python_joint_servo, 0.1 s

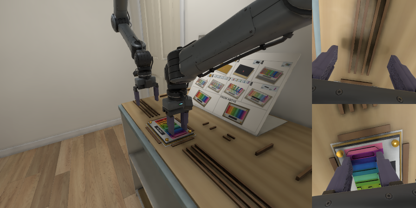R joints -13 32 -85 103 28 -68 -20, 6 -80 43, 0 0 -100, -98 19 0, 46. L joints 15 51 -105 116 -7 -63 6, 44 187 72, 0 0 -100, 99 -17 0, 94. Torso joints 757. Base. Camera -324 -443 348, 51 77 -38, 81 -58 -8
right.servo_j([-0.233, 0.558, -1.480, 1.802, 0.496, -1.183, -0.350])
right.gripper.move(0.046)
left.servo_j([0.270, 0.895, -1.839, 2.028, -0.129, -1.099, 0.110])
left.gripper.move(0.094)
torso.move(0.757)
base.move(0.000, 0.000, 0.000)

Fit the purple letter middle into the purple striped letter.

right.servo_j([-0.167, 0.588, -1.590, 1.905, 0.612, -1.266, -0.381])
